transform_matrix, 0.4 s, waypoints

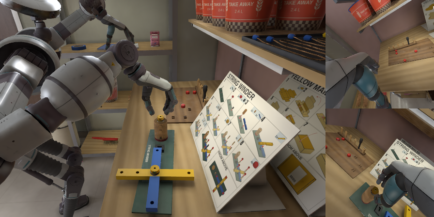R 520 -514 1046, 1 0 -100, 98 -20 1, 35, tips 21 30 153, 34 85 155, 9 85 155. L 509 15 1203, 0 0 -100, -100 0 0, 119, tips 21 14 152, 30 -130 154, 6 -130 154. Camera 270 -1134 1406, 35 81 -47, 91 -41 -2
right matrix: 0.201 0.980 0.008 0.520 0.980 -0.201 0.002 -0.514 0.004 0.007 -1.000 1.046; gripper: 0.035; thumb: 0.021 0.030 0.153; index: 0.034 0.085 0.155; middle: 0.009 0.085 0.155
left matrix: 0.000 -1.000 -0.001 0.509 -1.000 0.000 0.000 0.015 0.000 0.001 -1.000 1.203; gripper: 0.119; thumb: 0.021 0.014 0.152; index: 0.030 -0.130 0.154; middle: 0.006 -0.130 0.154

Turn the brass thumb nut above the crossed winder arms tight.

right matrix: 0.185 0.983 0.014 0.522 0.983 -0.185 0.004 -0.509 0.007 0.013 -1.000 1.041; thumb: 0.020 0.030 0.153; middle: 0.009 0.086 0.155
left matrix: 0.001 -1.000 0.000 0.508 -1.000 -0.001 0.000 0.015 0.000 0.000 -1.000 1.203
